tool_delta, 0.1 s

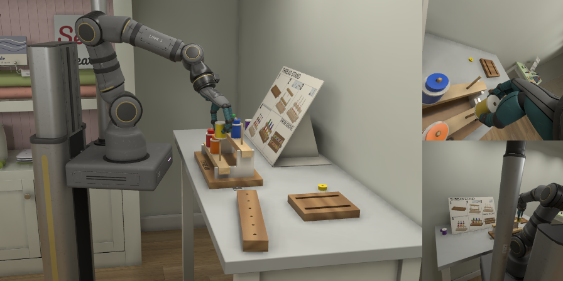R 27 314 1307, 0 100 0, 64 0 -77, 28, tips 13 20 105, 20 60 106, 6 60 105. Base. Camera 465, 0 26 97, 100 0 0

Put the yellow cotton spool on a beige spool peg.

R499499502499502500485t501507499i500496499m500497499 B500500500
